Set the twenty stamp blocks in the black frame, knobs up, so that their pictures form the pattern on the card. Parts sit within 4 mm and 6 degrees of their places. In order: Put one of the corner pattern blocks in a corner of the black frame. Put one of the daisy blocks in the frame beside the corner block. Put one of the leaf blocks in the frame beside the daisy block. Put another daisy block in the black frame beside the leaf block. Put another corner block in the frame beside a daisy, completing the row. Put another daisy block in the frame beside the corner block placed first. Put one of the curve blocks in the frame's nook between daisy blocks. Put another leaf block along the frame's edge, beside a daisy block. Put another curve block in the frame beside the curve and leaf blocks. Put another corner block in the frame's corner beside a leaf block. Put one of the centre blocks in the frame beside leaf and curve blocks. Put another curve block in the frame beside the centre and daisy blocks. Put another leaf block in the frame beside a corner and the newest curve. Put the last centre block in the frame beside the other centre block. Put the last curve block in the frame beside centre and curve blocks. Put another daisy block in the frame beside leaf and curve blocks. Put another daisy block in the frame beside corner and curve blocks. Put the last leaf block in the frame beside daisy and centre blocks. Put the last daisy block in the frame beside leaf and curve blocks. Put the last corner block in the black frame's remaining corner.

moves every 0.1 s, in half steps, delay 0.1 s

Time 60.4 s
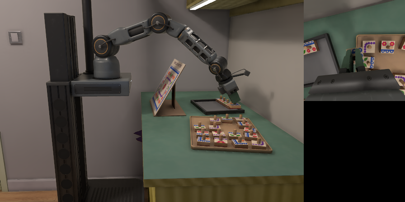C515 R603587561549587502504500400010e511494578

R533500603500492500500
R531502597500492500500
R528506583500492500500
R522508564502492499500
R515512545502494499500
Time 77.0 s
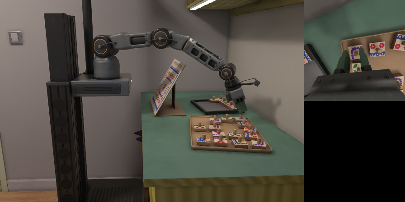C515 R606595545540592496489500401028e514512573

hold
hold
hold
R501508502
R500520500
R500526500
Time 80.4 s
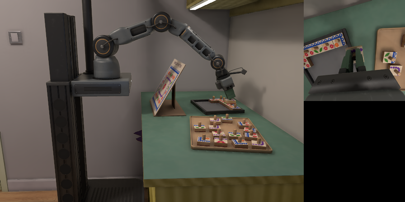C515 R601587582540591500501500400011e513492588

R488500601502492499500
R488500601500492500500
R488500603500492500500
R488502603501492502500
R489504592501490502500
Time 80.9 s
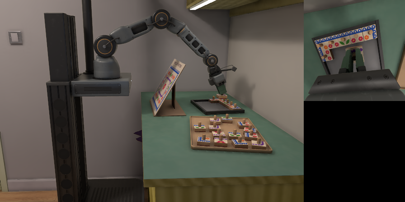C515 R598587610540591504509500400011e511489602

R492506577500490500500
R495510554
R497512535500496500500
R498510518
R497508505
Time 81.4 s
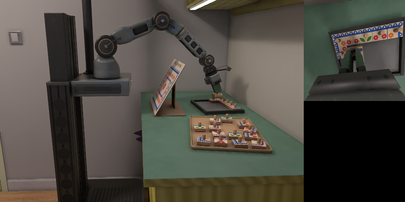C515 R596590627540592506515500401011e511490611

hold
R500502500
hold
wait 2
R500514500
R500528500
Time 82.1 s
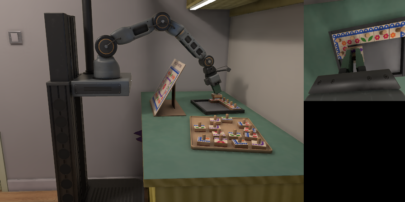C515 R596590627540592506515500401011e511491612

R502534499
R502534499
R499530498
R500524500502500499500
R503514503
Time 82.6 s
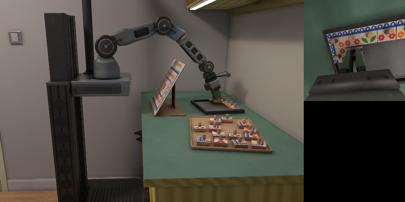C515 R596599627539592506515500401011e514497612

R504508507
R502504506
R501504502
hold
hold
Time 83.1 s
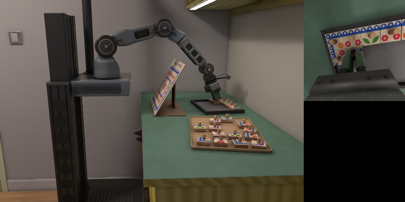C515 R597601627540592507515500401011e514499612

R502502499500500500517
hold
hold
hold
hold
hold
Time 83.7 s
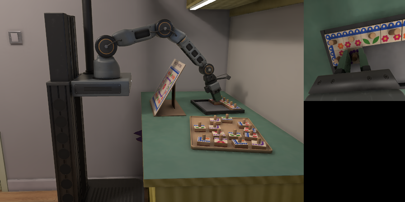C515 R597602627540592506515500401028e514500612

R500496500
R500480500
R497464497
R487454475499502503500
R478458448498504507500
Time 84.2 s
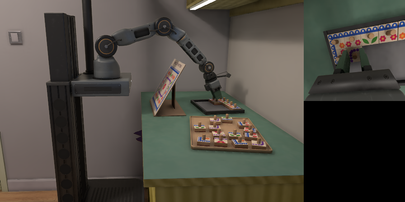C515 R597598627540592506515500401028e513496612

R469474422499504509500
R461492403499504511500
R459500396499504511500
R456502395499506511500
R457502396498506511500
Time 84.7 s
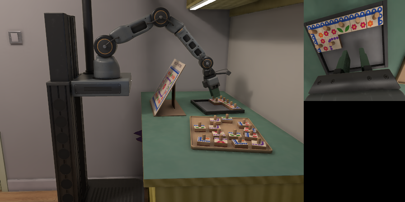C515 R588592605533594504511501401028e510486601

R456500395498504511500
R458500394499504511500
R458500394499506511500
R456502395498506511500
R457502396498504511500
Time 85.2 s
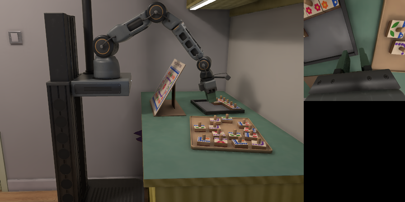C515 R576592577523597502506501400028e507481586

R456500395498504511500
R459500396499506511500
R457500396499506511500
R457500396499504511500
R456502395499504511500
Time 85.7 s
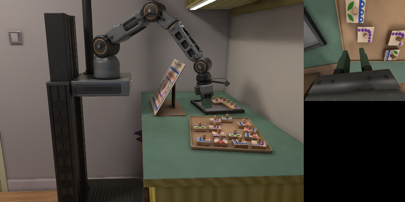C515 R564592548513599501502501400028e502482572

R457502398499506511500
R462506407498506513500
R468514424499504511500
R479520450499504509500
R489522472
